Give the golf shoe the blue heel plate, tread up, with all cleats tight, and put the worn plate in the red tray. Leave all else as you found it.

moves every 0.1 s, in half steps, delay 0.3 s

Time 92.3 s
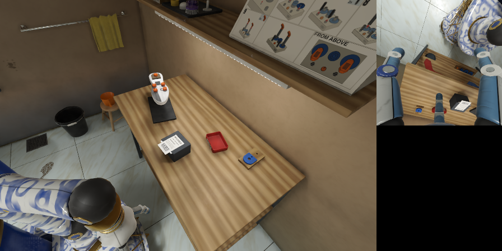C546 R459644283499600500454500589142t500418647i571541647m429541647e384609295

hold
R500498500
R500492500e500492500
R500484500e500482500
R500476500e500474500
R500468500e500468500
R500460500e500462500
R500454500e502458501
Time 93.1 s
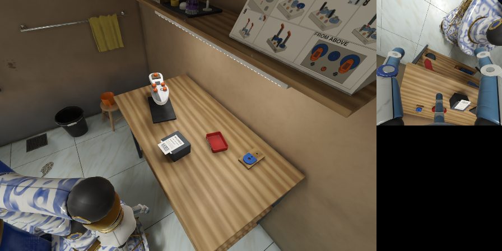C546 R459642282499600500454500589142t500418647i571541647m429541647e384605295

R500448500e504458502
R500450500e504458502
R500458500e500458500
R502458501e500458500
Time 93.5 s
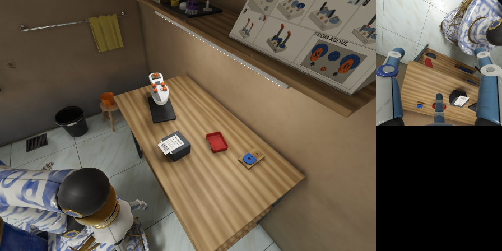C546 R459632282500600500454500589142t500418647i571541647m429541647e384597295

R500456500e500458500
R500458500e500458500
R500460500e498458499
R500458500e500458500
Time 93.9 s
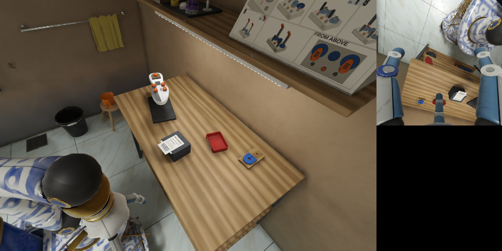C546 R460622283499600500454500589142t500418647i571541647m429541647e385588295

R500460500e500458500
R500458500e500458500
R500458500e500458500
R500456500e500458500
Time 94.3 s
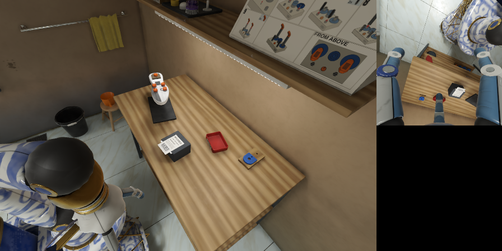C546 R459613283499600500454500589142t500418647i571541647m429541647e385579295

R500458500e500458500
R500460500e500458500
R500458500e500458500
R500458500e500458500
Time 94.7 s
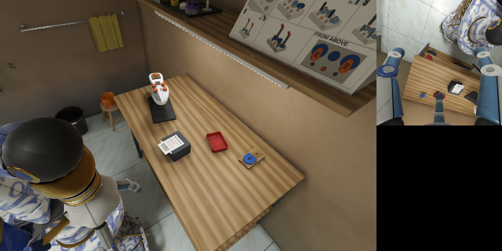C546 R459604283499600500454500589142t500418647i571541647m429541647e385570295

R500458500e500458500
R500460500e500458500
R500460500e500458500
R500458500e500458500
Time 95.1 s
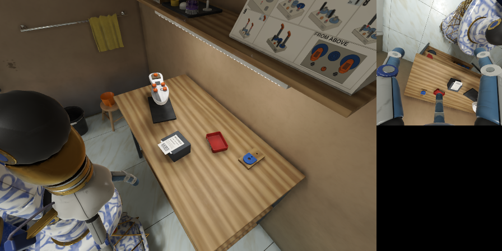C546 R459595283499600500454500589142t500418647i571541647m429541647e384560295

R500458500e501458498
R500456500e501458498
R500456500e502458501
R500458500e502458501
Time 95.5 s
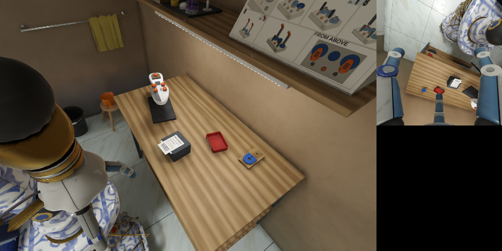C546 R459586283499600500454500589142t500418647i571541647m429541647e384551295

R502460501e500458500
R500460500e500458500
R500460500e500458500
R500462500e498458499
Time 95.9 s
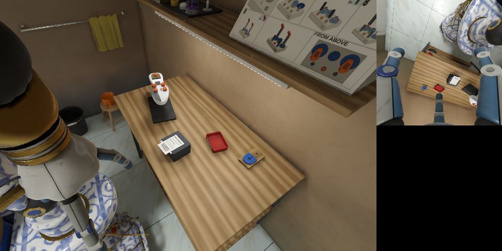C546 R459577283499600500454500589142t500418647i571541647m429541647e385542295

R500466500e496458498
R500474500e496466498
R500482500e498478499
R500490500
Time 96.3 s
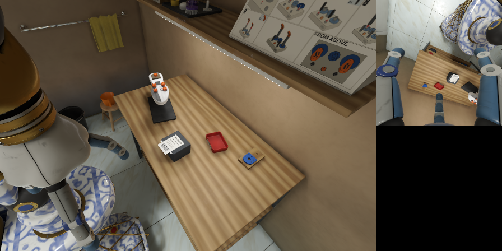C546 R459569283499600500454500589142t500418647i571541647m429541647e384533295

hold
hold
hold
R504506517500510500500t500503500i497499500m503499500
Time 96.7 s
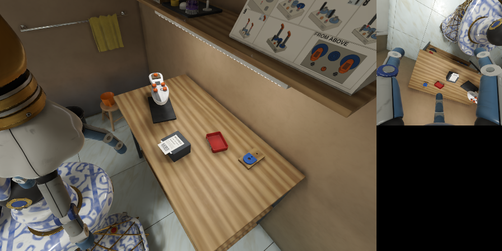C546 R459566283499600500454500589142t500418647i571541647m429541647e384531295

R506516537500522500500t500509500i493496500m507496500
R506530561500536500500t500512500i490494500m510494500
R506540583501550498500t500510500i491494500m509494500
R502546603501560498500t500507500i491495500m509495500
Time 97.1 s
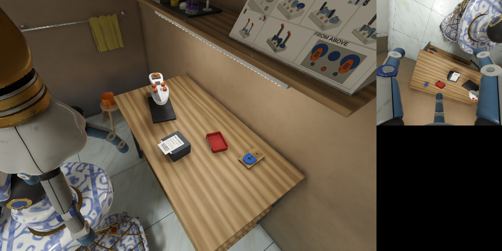C546 R460568286499600500461500592139t500422647i567539647m433539647e383531295

R497550614501568498500t500506500i491495500m509495500
R491554618503570499500t500505500i491495500m509495500
R485554617503570499500t500506500i491495500m509495500
R477552616503570499500t500507500i491495500m509495500
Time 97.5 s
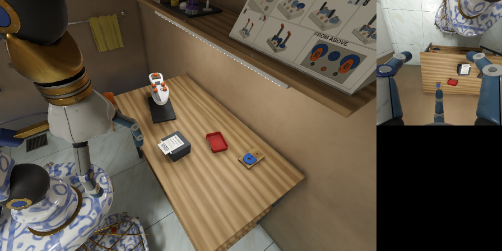C546 R460578307500600499503501600113t500434647i555532647m445532647e381531297

R470550616504570500500t500508500i491495500m509494500
R467550614504570500500t500508500i490494500m510494500
R460550614504570500500t500508500i490494500m510494500
R454548613504570500500t500508500i490494500m510494500
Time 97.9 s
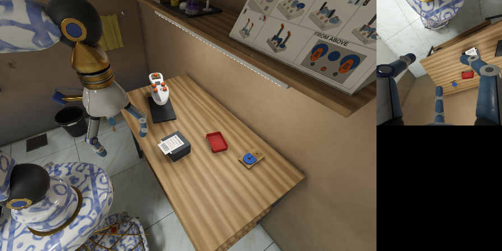C546 R456589332500600499553501585091t500443647i545526647m456526647e381531299

R450548611504570502500t500508500i489494500m511494500
R447546610504570502500t500510500i489494500m511494500
R446546607503570499500t500512499i489493499m511494499
R443546608503568499500t500513499i495497499m505497499
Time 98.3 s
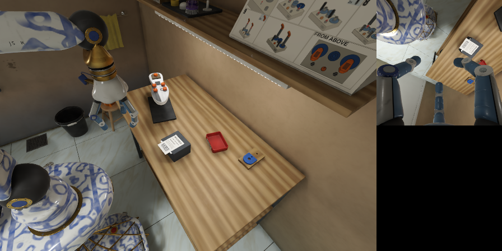C546 R446600356500600499588501547066t500453647i533519647m467519647e385530304

R441546607504568500500t500513500i495497500m505497500
R441546607504570500500t500512500
R443544608504570500500t500503499i492496498m508496498
R442544610504570500500t500516493i476487488m523487488
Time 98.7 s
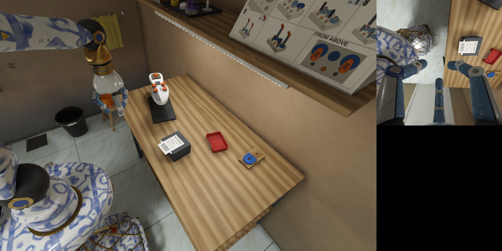C546 R434610379500600498600500497041t500468646i523513646m477513646e395530311

R439544611504570502500t500502500i497498499m503498499
R440544609504570502500t500512496i489494494m511494494
R440544609504570500500t500495504i513507506m487507506
R440544609504570500500
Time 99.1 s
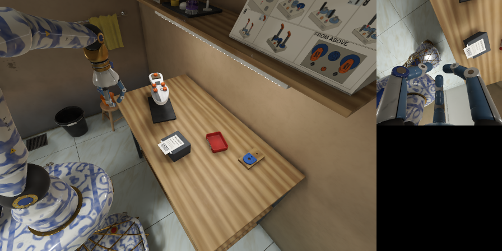C546 R421620402500600498585499447009t500481643i508505641m492505641e409534326

R441542607504570500500t500493503
R446538596503564499500
R453534584503554499500e465544576
R467526562503540499500e449530554
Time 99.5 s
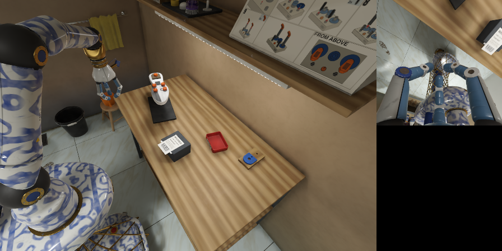C546 R409629425499600499547499412029t500477647i519511646m481511646e413544347

R479514539503524499500e445516531
R490504519504512500500e464506513
hold
hold
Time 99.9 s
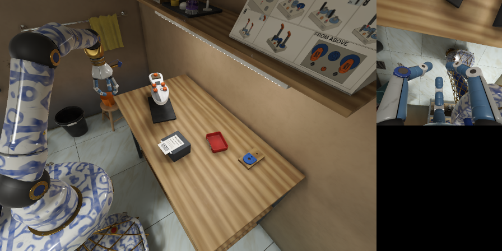C546 R401635439499600499518499402032t500476647i521512647m479512647e404552360

hold
hold
hold
B503501501
B509502502
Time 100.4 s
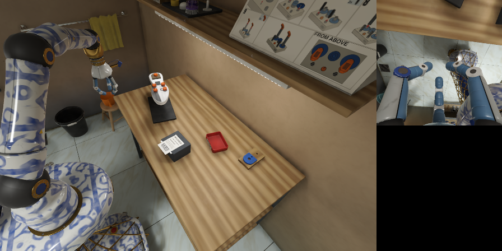C546 R400635440500600500516500401032t500476647i521512647m479512647e402552361

B516503503
B522504504
B528505505
B533506506
